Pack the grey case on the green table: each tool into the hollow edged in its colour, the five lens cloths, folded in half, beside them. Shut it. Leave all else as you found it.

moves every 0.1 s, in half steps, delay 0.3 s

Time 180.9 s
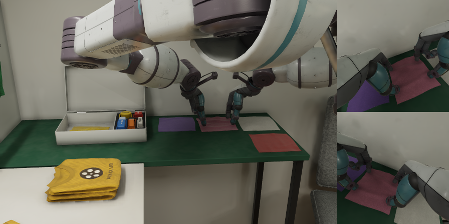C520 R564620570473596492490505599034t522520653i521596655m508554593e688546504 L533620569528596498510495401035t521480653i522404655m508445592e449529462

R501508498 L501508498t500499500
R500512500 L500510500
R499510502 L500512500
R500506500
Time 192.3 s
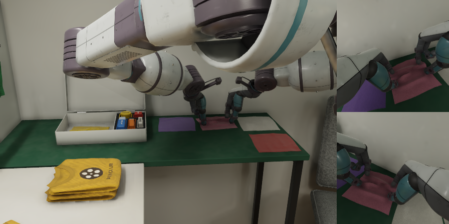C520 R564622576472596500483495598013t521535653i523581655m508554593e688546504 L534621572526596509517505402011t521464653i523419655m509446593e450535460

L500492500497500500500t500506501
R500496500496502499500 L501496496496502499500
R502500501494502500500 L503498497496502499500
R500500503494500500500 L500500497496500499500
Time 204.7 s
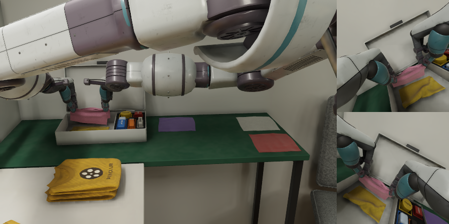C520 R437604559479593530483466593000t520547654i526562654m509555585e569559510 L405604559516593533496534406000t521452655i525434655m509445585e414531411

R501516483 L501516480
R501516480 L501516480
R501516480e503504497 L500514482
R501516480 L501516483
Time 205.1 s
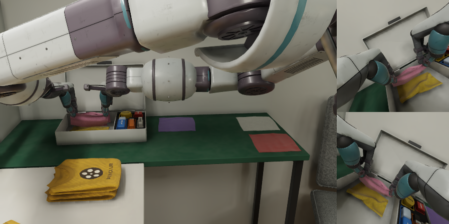C520 R437608557479593530483466592000t520547654i526562654m509555585e570561509 L406607556516593533496534406000t521452655i525434655m509445585e414533408

R501514483 L503516481
R501516483 L503516481
R501516483 L500514482
R500514482 L500514482
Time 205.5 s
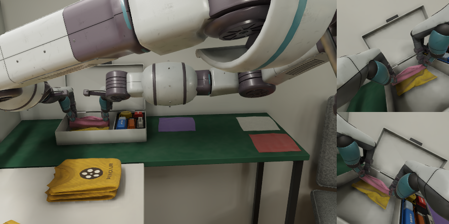C520 R437611553479593530483466592000t520547654i526562654m509555585e570563508 L406611552516593533496534406000t521452655i525434655m509445585e414534405

R501516480 L501516480e497500485
R501516480 L503514481
R503516481 L501514483
R501514483 L503516484
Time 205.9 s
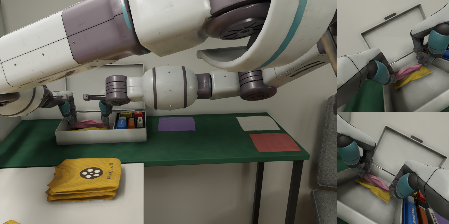C520 R438614548479593530483466592000t520547654i526562654m509555585e570565506 L406614548516593533496534406000t521452655i525434655m509445585e413535401

R500510487 L502512486
R499506492 L501506490
hold
R501502498
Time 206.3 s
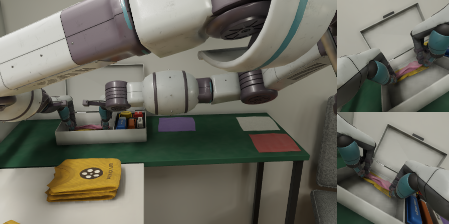C520 R438617545479593530483466592000t520547654i526562654m509555585e570567505 L407617545516593533496534406000t521452655i525434655m509445585e413536399

hold
hold
Ri500496499 Lt501490497
Rt502503499i499501500m500500502 Lt500496498i500502499m500500502
Rt502494499i498513501m500500506 Lt500506499i498489501m500500506
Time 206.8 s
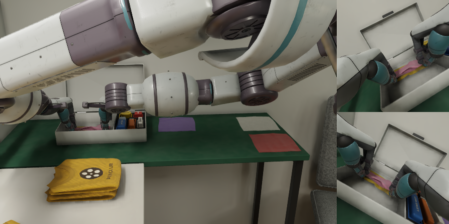C520 R438618544479593530483466593000t520547654i526562654m509555585e570567504 L406617544516593533496534406000t521452655i525434655m509445585e413536398

Rt502488499i498518501m500500507 Lt500513499i498485500m500500507
Rt501487500i498517500m500500506 Lt501513498i498481500m500500506
Lt501510499i499489498
Rt500497500 Lt500504500i499495499
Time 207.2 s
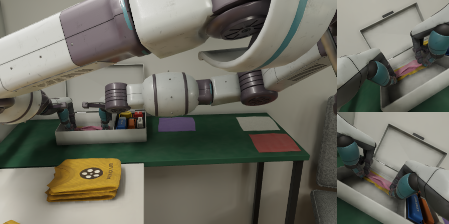C520 R438618544479593530483466593005t521540653i524576655m509555591e570567504 L406617544516593533496534406004t521460654i524425657m509446591e413536398

hold
hold
Li500501500
hold
hold
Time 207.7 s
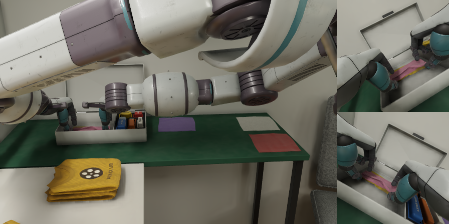C520 R438618544479593530483466593013t522535653i523582655m509555593e570567504 L406617544516593533496534406014t521466654i523418655m509446593e413536398

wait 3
R500496497 L501496496
R501490493 L501492493
R500482487 L500484487
R502478486 L503478484
R502468486497500500500e503490513 L502468486496500499500
R503462490494500500500e503486515 L502460491494500498500
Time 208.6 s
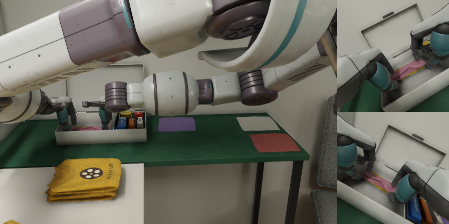C520 R438616543479593530483466593013t522535653i523582655m509555593e571567504 L406616543516593533496534406014t521466654i523418655m509446593e412535396

R502454494494500500500e504484514 L503454497494500498500
R504454498492500501500e503486513 L505454497493500496500
R503454500492500501500e503486513 L503454497491500498500
R504458498492502501500e501486511 L503456497491500498500
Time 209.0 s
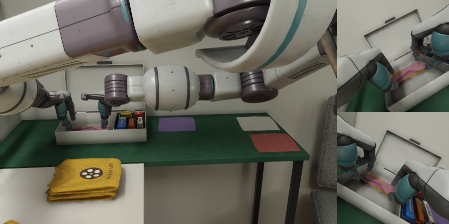C520 R439608541478594528483468593013t522535653i523582655m509555593e571565507 L407608541517594531497532405014t521466654i523418655m509446593e409528394

R503462497493502499500 L501462498493500499500
R501466498494500500500 L501468498494498498500
R501476498 L501478498e495474503
R500484500497500500500 L500482500497500500500
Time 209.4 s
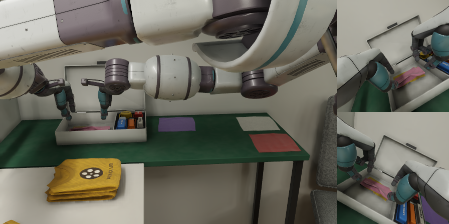C520 R440599540478595522484474595013t522535653i523582655m509555593e572562509 L408598540518595525498526403014t521466654i523418655m509446593e407519395

R500492500 L500490500
hold
R500500500
hold
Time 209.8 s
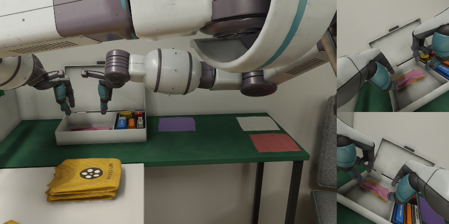C520 R440596540478595520484476596013t522535653i523582655m509555593e572561510 L408595540518595524498524403014t521466654i523418655m509446593e406515395

R502498501t500498500i500501500 L502498501i500499500
R512500502t500495500i499505500 L512498502498500499500t500504500i499496500
R526498503499500502500t500495500 L526498503i499495500
R542496506497502500500 L542496506498500499500
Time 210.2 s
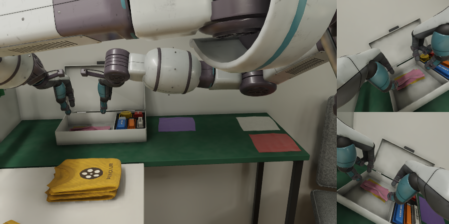C520 R440595540478595521484476596014t521534653i523582655m509555593e572561510 L408595540519595523498524403015t521467654i523418655m509446593e406515395

R555494509496502502500e550504518 L555494509497500500500
R569492511496500502500e566504524 L569490511496498499500
R582490514494500500500e579506524 L582490511494498500500
R589492515492502501500e584508521 L591490513493498499500
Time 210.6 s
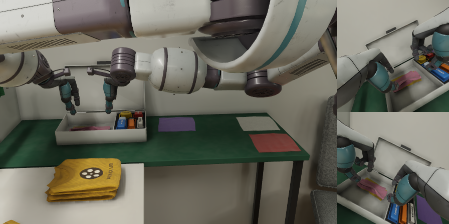C520 R447595541477595519485477596021t521530653i522587655m509555593e579563512 L415595541519596522498523403021t521470654i522413655m509446593e406512397

R592490515e587506518 L592488515
R593490513494500500500e591504516 L593490513493498499500
R592490515494500500500e591502513 L595492512493498499500
R594488516492502501500e590498511 L595488514493498499500
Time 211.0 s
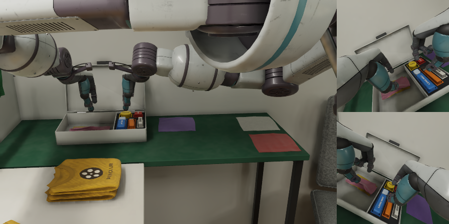C520 R465593544476596516486481597021t521529653i522587655m509555593e596564517 L433592543519596519500520402021t521470654i522413655m509446593e407502404

R594492516492502501500e590498508 L594492516494500498500
R593496520492502501500e591496506 L593496520493500499500
R592506525492502501500e591494501 L592504525493498499500
R587514534492504501500e589494497 L588512532493498499500
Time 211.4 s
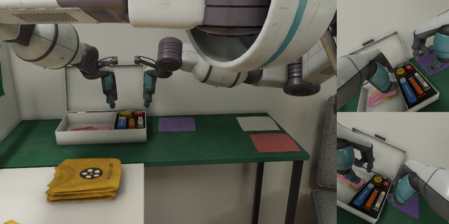C520 R484591546475596512487485598021t521529653i522587655m509555593e615564519 L453590546520597515501515401021t521470654i522413655m509446593e409499411

R583524541490504502500e583494494 L583522538491498498500
R578536544489504501500e579496490 L575536545488498498500
R572540548489506501500e571494490 L570540551490496499500
R568542549489506504500e564492489 L568542552490496499500
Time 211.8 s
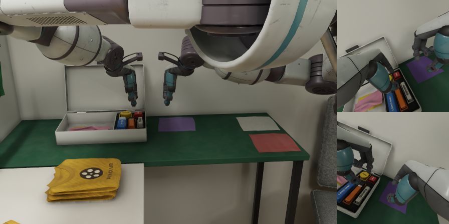C520 R502593552474596506489490599021t521529653i522587655m509555593e634563519 L471593552520597510502509400021t521470654i522413655m509446593e414502424

R567550548489506504500 L567552548490498499500
R559556545490504502500 L556556545492498501500
R547560537492504501500 L544560537492498501500
R528564523494502500500 L528564523
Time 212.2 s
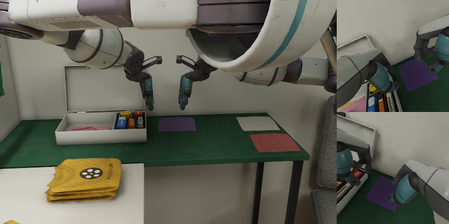C520 R517603562473596500493498600021t521529653i522587655m509555593e648562516 L485602562521598502504501400021t521470654i522413655m509446593e424507441

R512560513497500500500e506510490 L511558515497500500500e528530526
R502546507497500500500 L500546506e518520515
R500532506 L499532504500500500500
R502522501 L502524501
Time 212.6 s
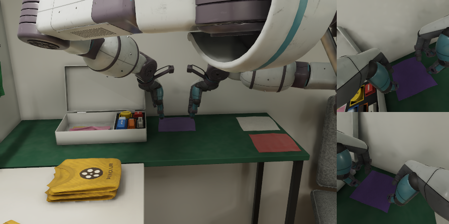C520 R523615567473596495494503600021t521529653i522587655m509555593e652564513 L492615568521598497505496400021t521470654i522413655m509446593e432515450

R501516498 L502514501
R500508500 L499508502
R500508500 L498508499
R500510500 L498510499
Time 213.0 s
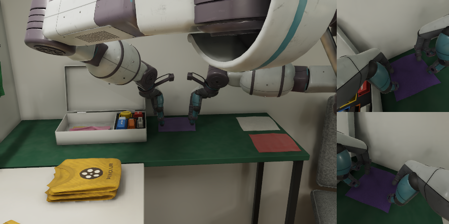C520 R524621568472596494494504600021t521529653i522587655m509555593e652565512 L492620569521598497505496400021t521470654i522413655m509446593e434517451

R498510499 L500508500
L500506500
hold
hold
